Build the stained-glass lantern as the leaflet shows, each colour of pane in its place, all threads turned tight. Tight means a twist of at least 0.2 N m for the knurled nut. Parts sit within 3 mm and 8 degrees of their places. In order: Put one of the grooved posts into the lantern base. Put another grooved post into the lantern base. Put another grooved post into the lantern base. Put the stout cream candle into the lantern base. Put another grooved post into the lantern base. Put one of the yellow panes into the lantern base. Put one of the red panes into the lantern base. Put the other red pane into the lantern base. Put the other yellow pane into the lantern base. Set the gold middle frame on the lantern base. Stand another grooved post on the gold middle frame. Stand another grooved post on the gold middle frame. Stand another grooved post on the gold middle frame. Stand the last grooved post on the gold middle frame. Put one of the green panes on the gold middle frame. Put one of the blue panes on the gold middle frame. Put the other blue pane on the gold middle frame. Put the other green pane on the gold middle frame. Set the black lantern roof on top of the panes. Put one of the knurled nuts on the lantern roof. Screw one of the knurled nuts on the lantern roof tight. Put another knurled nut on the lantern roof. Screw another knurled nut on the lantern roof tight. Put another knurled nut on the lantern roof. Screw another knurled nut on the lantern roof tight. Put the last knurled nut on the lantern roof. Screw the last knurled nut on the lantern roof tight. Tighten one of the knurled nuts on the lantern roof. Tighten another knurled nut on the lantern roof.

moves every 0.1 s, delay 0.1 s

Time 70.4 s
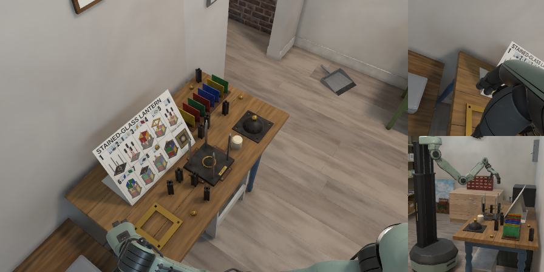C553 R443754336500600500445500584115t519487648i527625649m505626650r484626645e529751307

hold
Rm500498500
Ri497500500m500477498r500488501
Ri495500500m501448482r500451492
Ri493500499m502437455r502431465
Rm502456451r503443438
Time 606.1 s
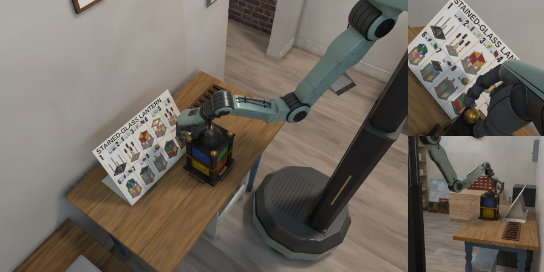C553 R488762454500600500406500535003t501541648i538571650m508554583r487550576e591739475

Rt509506500
Ri496495499
Rt508504499i496495498
Rt509504499i495496498
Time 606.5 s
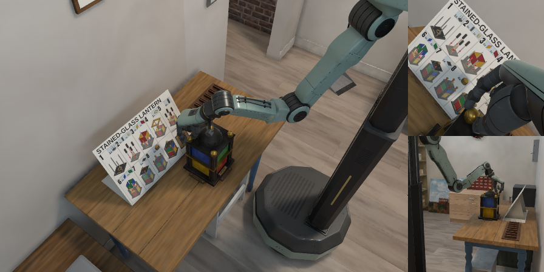C553 R488762454500600500406500535000t505543649i534569650m508554583r487550576e591739475

Rt510504498i494496497
Rt511505498i494496497
Rt512506498i494495498
Rt511507498i494494498
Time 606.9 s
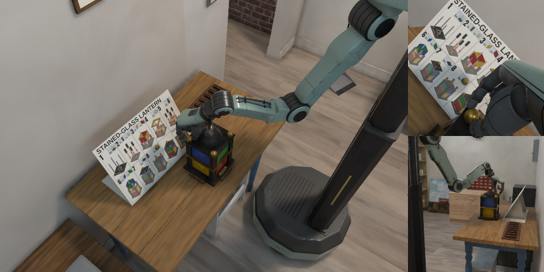C553 R488762454500600500406500535006t510539648i528573650m508554583r487550576e591740475

Rt509507498
Rt504499500i497501500
Rt502497500i499503500
Rt502496500i500505500
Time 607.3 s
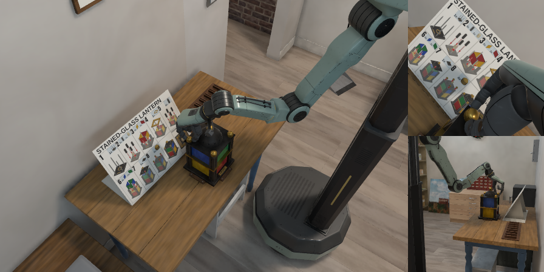C553 R488762454500600501406500535010t518536649i521575650m508554583r487550576e591740476

Rt499498500i503503500
Rt491500500i508500500
Rt486505500i513495500
Rt485508500i513492500
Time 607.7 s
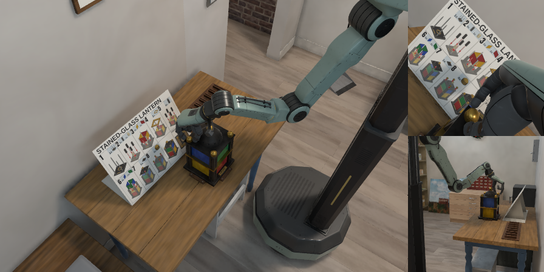C553 R488762454500600501406500535015t515533649i525579650m508554583r487550576e591739475

Rt492509499i508492499
Rt500509499i501492499
Rt506509499i495492498
Rt508509499i494492498
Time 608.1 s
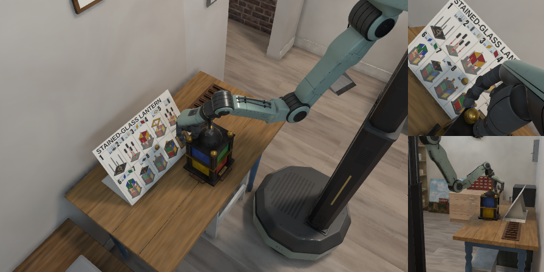C553 R488762454500600501406500535000t502543648i537570649m508554583r487550576e591739475

Rt508504500i496495499
Ri497496499
Rt509503499i496496498
Rt509503499i494496498
